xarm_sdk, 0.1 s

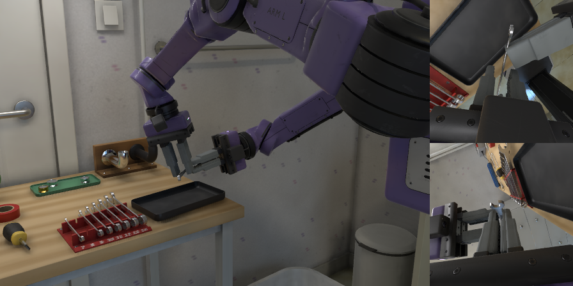R 640 122 98, 10 97 -20, -19 -18 -97, 7. L 625 162 103, -12 -24 -96, -70 -67 26, 22. Camera -160 621 391, 79 -56 -25, -57 -82 -1
right.set_servo_cartesian([640.3, 121.8, 98.0, -101.8, 9.5, -8.1])
right.set_gripper_position(61)
left.set_servo_cartesian([625.1, 161.9, 102.6, 165.0, -5.0, -44.9])
left.set_gripper_position(199)

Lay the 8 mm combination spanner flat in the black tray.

right.set_servo_cartesian([640.1, 121.4, 96.9, -101.7, 9.5, -8.2])
right.set_gripper_position(3)
left.set_servo_cartesian([625.3, 162.6, 105.4, 165.1, -4.9, -45.0])
